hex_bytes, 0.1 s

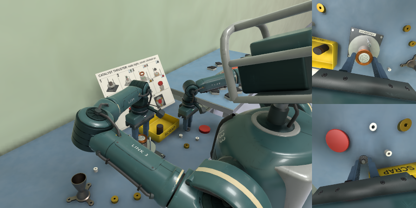R 154 650 901, 0 100 0, -64 0 -77, 24. L -60 556 700, 0 100 0, -63 0 -77, 48. Base. Camera 672, 0 50 86, 100 0 0

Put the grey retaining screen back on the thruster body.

80080580E800800800C8A8047FB81C800800800A77800800800
